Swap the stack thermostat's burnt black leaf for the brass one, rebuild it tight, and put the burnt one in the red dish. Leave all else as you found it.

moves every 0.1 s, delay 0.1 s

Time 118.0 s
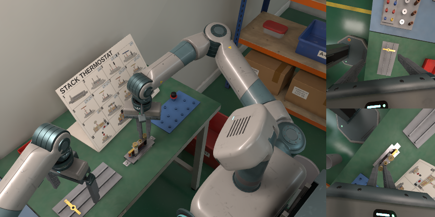C548 R479742428499600500401499487018e546668480 L431718357500600500406500535128e402667279

R502501501500431499500
R502500501500431499500e498514503
R503500501500431500500
R502500501500431500500
R502500500500431500500e497512501
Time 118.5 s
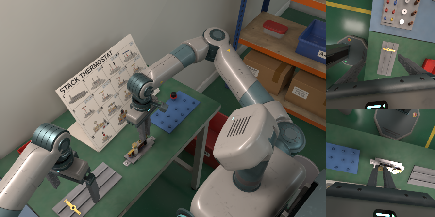C548 R479742428499600500462499407018e546674482 L431717357500600500406500535128e402667279

R502500500500431499500
R502500500500444500500
R502500500500466500500
R502500500500498500510
R502500500500531500500
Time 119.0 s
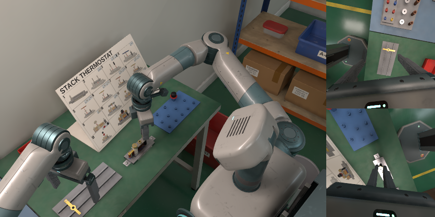C548 R479742428500600500531500405018e545677482 L431718357500600500406500535128e402667279

R502500500500555500500e500490498
R501499500500566500500
R501498500500568500500
R501499500500568500500e501489498
R501499500500569500500
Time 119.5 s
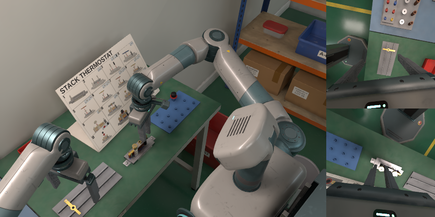C548 R479742428500600500441500419028e545673482 L431718357500600500406500535128e402667279

R501499500500569500500
R501499499500569500500e501487497
R501499500500569500500
R501499500500569500500
R501499500500570500500e501486496
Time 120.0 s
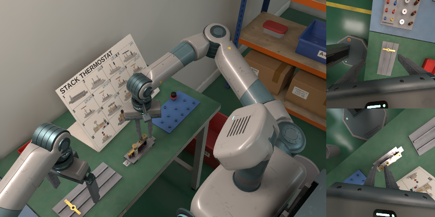C548 R479742428500600500400500500028e546668480 L431718357500600500406500535128e402667279

R502499500500571500500
R502499500501572500500
R502499500501572500500e501484495
R501499500501572500500
R501499499500572501500
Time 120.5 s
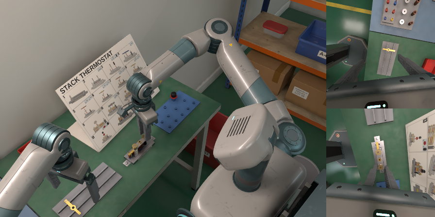C548 R479742429501600500463500593028e546659478 L431717357500600500406500535128e402667279

R501499499500572501500e500483493
R501500500500572500500
R501499500500573500500
R501499500500573500500e499480490
R501499500501572500500
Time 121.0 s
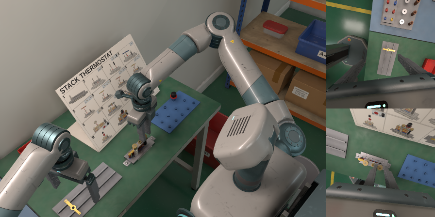C548 R479742428500600500567500575028e547651474 L431718357500600500406500535128e402667279

R502499500501572500500
R502499500500572500500
R502499500500572500500e498478486
R501499500500572500500
R501499500501568500500
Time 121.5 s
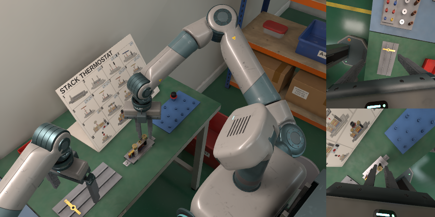C548 R479742428500600500599500486028e547644470 L431718357500600500406500535128e402667279

R501499500501548500500
R501499500500525500500
hold
hold
hold
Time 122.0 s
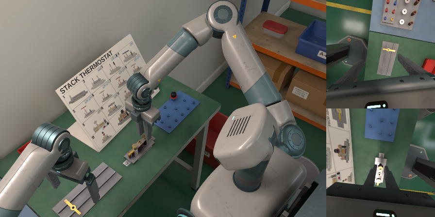C548 R479742428500600500577500437028e546637465 L431718357500600500406500535128e402667279

R502499500500475500482
R502499500500451500500
R502499500500433500500
R502499500500429500500e501524515
R502500499500428500500
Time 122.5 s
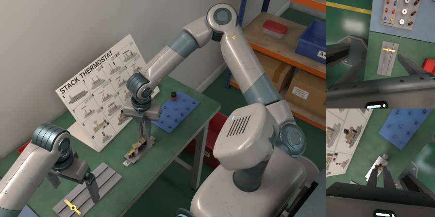C548 R479742429500600500599500488018e546642469 L431718357500600500406500535128e402667279

R502500499499428500500
R503500500499427500500e500524513
R503500500499427500500
R503500501500427500500
R504500500500428500500
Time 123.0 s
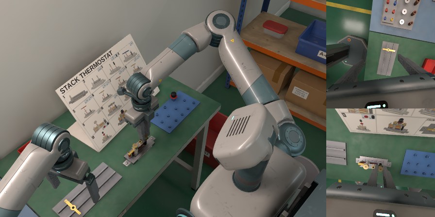C548 R478742428499600500546500589018e547653475 L431718357500600500406500535128e402667279

R504500501500428499500e498521508
R504500501500428499500e498519506
R503500501500427499500e497518505
R503501501500427500500
R502501501500428500500
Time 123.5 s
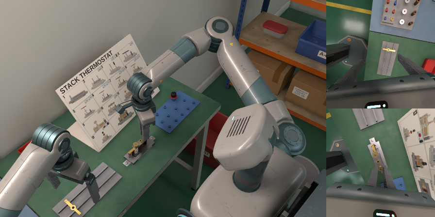C548 R479741428499600500441500581018e547661479 L431718357500600500406500535128e402667279

R503501500500428500500e497519505
R503500500500429499500
R502500500500430499500
R502500500500431499500e497515503
R502500501500431499500
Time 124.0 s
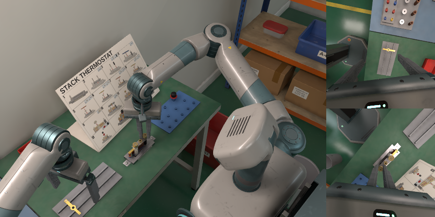C548 R479742428500600500401500487018e546669481 L431718357500600500406500535128e402667279

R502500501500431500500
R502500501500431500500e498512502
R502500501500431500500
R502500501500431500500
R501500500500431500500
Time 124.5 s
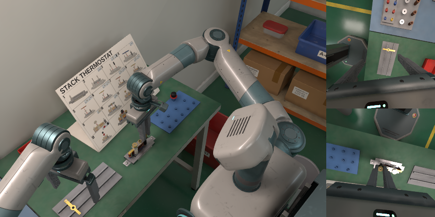C548 R479741428500600500453500412018e546673482 L431718357500600500406500535128e402667279

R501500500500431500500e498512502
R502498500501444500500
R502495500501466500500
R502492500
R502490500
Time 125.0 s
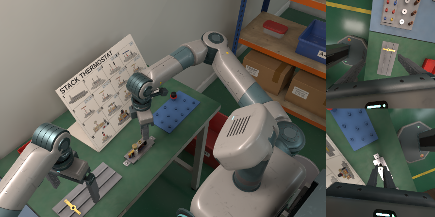C548 R479741428500600500532500405018e544677482 L431718357500600500406500535128e402667279

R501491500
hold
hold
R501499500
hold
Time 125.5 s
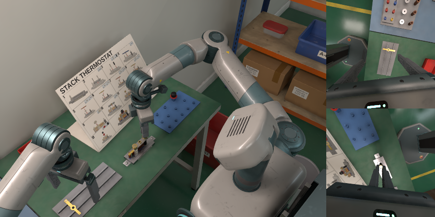C548 R479738428501600500532500405009e544676482 L431718357500600500406500535128e402667279

hold
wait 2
R501499500500524500518
R501499500500547500500
R500499499501564500500e500489498
R501499499501569500500
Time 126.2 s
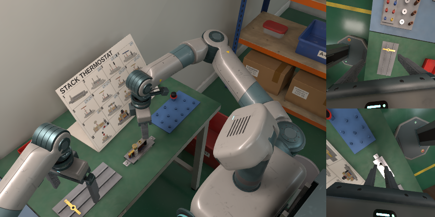C548 R479738428501600500509500400027e545675482 L431718357500600500406500535128e402667279

R501500499501570500500
R500501499500570501500e502488498
R500503500500570501500
R500503500500570501500
R501504500500570500500e501489497
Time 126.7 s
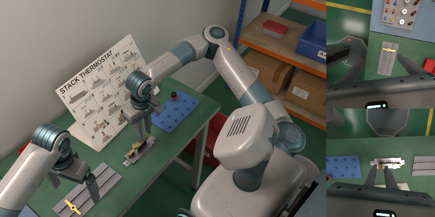C548 R478739428500600500412501452027e545668480 L431717357500600500406500535128e402667279

R501504499500570500500e500487496
R501503499501570500500e500486496
R502503500501570500500
R501503500501570501500
R501502500501570501500e501486495
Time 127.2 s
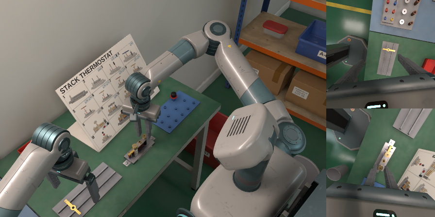C548 R478741428501600501416500554027e545662478 L431717357500600500406500535128e402667279

R501501500500570501500
R502500500500569500500
R502499500500562500500e500485494
R501499500500541500500
R501499500500513500483
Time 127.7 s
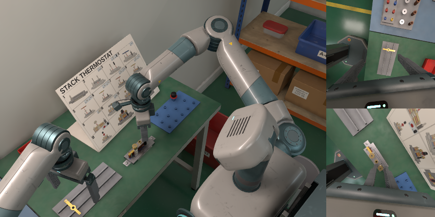C548 R478742428501600500501500600027e546655476 L431717357500600500406500535128e402667279

R501499499500478500500
R501499500500451500500
R502499500500436501500e499517506
R502499500499431500500
R502499500499430500500
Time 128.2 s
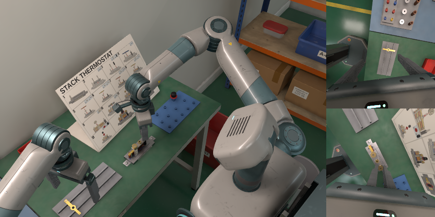C548 R478742428501600501464500593018e545659477 L431718357500600500406500535128e402667279

R501499499499429500500e498517505
R501500499499429500500
R501500499500430500500
R502500500500430500500
R502500500500429500500e498514503
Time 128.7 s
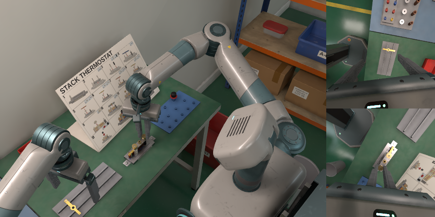C548 R478742428500600501400500503019e545668480 L431718357500600500406500535128e402667279

R502500500500429499500
R502499500500430499500
R502499500500429499500
R502499500499429500500e498513502
R501499500500429500500
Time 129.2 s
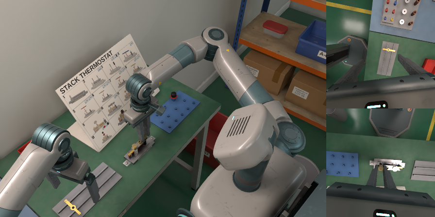C548 R478742428500600500440501420019e544672481 L431718357500600500406500535128e402667279

R501499500500430500500
R501498500500440500500
R501495500500462500500
R501492500
R502490500
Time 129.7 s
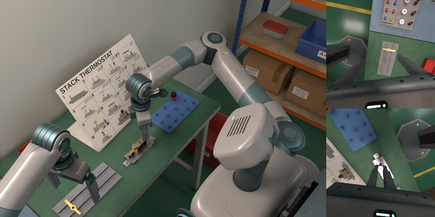C548 R478741428500600500531500405018e544677482 L431718357500600500406500535128e402667279

R502490500
hold
R501496499
hold
hold
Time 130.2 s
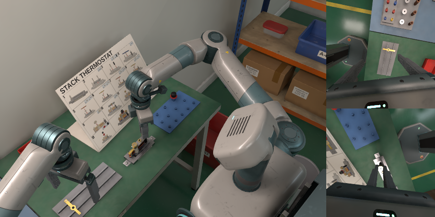C548 R478739428500600501532501405018e544675481 L431718357500600500406500535128e402667279

R501498500
hold
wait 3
R501499500
R500500500
R500501499
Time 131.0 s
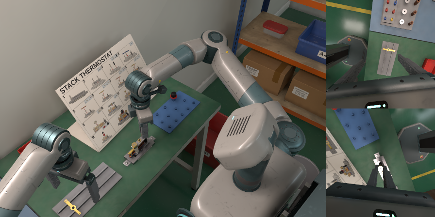C548 R478739428500600501532501405018e544675481 L431718357500600500406500535128e402667279

R500501499
R500501499
R500502499
R501503498
R501502499
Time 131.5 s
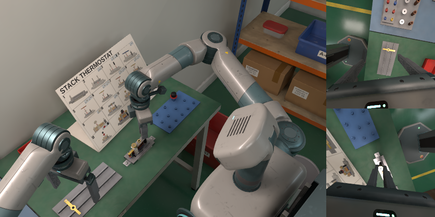C548 R478740428500600500532500405018e543676481 L431717357500600500406500535128e402667279

R501501499
R501501499
hold
hold
hold
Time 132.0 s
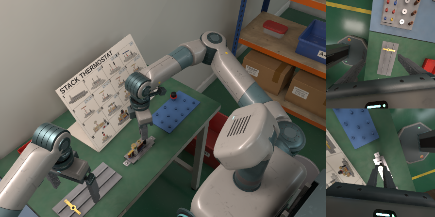C548 R478740428500600501532500405018e543677481 L431717357500600500406500535128e402667279

R501501499e499499499
R501502499
R502503499
R502503500
R502503500
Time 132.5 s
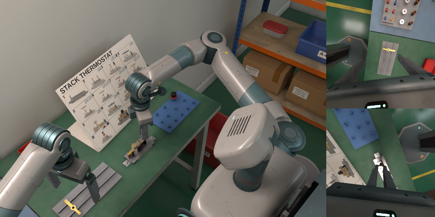C548 R478741428500600501532501405018e543676481 L431717357500600500406500535128e402667279

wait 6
R502501499500500501500
R502500499501500502500
R502499499
R502499500501500502500
R501498500501500502500
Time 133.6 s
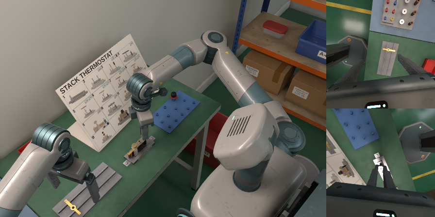C548 R478741428499600502532502405018e544676482 L431718357500600500406500535128e402667279

hold
R501498500
hold
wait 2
R501498499
R500499498
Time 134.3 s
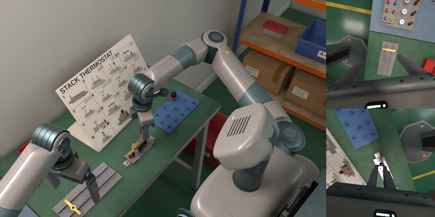C548 R478740428497600503532503405018e544676482 L431717357500600500406500535128e402667279

hold
R500499498
R501500499
hold
R502501500
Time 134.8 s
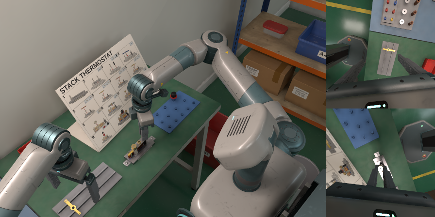C548 R478741427497600502532503405018e544676481 L431717357500600500406500535128e402667279

hold
R502501500
R502501501
hold
R502500500
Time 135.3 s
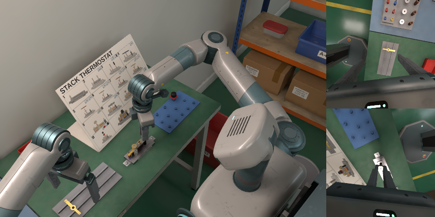C548 R478741428497600502532503405018e544676482 L431718357500600500406500535128e402667279

hold
hold
R502500500
hold
R502500501
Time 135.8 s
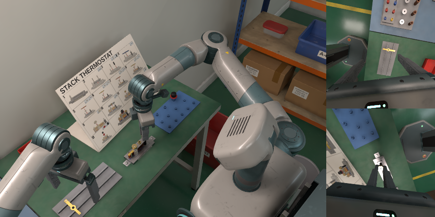C548 R478741428497600502532503405018e544676482 L431718357500600500406500535128e402667279

R501501501500500500510
R501500500
hold
hold
hold
R501499500500500499500
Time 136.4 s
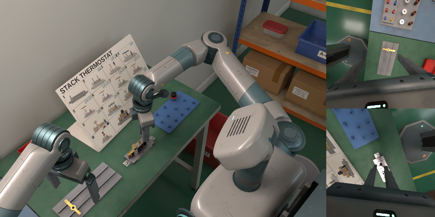C548 R478742428497600502532503405028e544677482 L431718357500600500406500535128e402667279

R501500500499500498500
R501500500498500498500
R501500500498500498500
R500499501498500499500
hold
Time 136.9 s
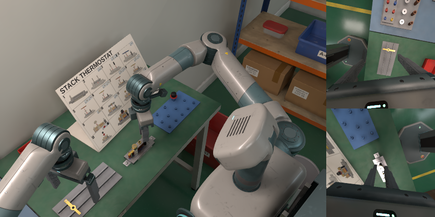C548 R478742428500600500532500405028e544677482 L431718357500600500406500535128e402667279

R501499500
hold
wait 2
R502500500500524500500
R502500500500547500500e502490499
R502499499500564500500
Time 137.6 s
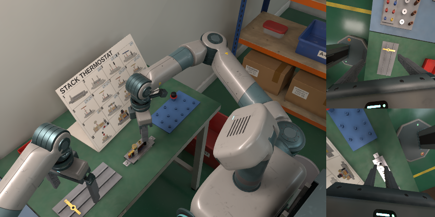C548 R478742428500600500518500402028e544677482 L431718357500600500406500535128e402667279

R501498499501569500500
R502499499500570500500
R501499500500570500500e501490498
R502499500500570500500
R501499500500570500500e501486497
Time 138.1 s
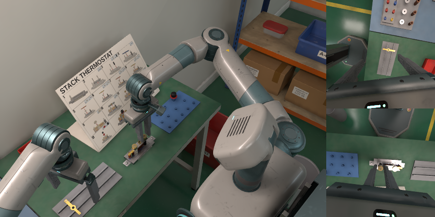C548 R478742428500600500424500435028e545672481 L431718357500600500406500535128e402667279

R501499500500570500500
R501500500500570500500
R501499500500570500500e501486496
R501499500500570500500
R501499500500570500500
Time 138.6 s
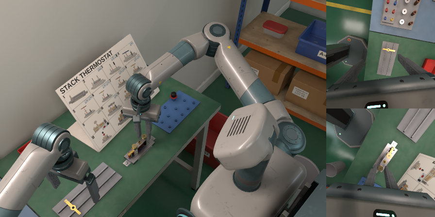C548 R478742428500600500410500545028e545664479 L431718357500600500406500535128e402667279

R501499499500570500500e501485495
R502499500500570500500
R502499500500570500500
R502499500500570500500e500483493
R501499500500570500500
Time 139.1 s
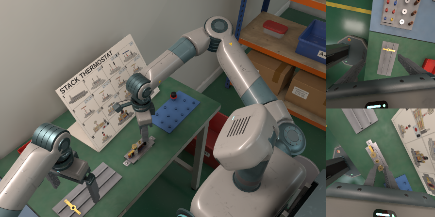C548 R478742428500600499496501600028e546657477 L431717357500600500406500535128e402667279

R501499500501570500500
R501499500501570500500
R501499500500570500500e499480489
R502499500500570500500
R502499500500570500500
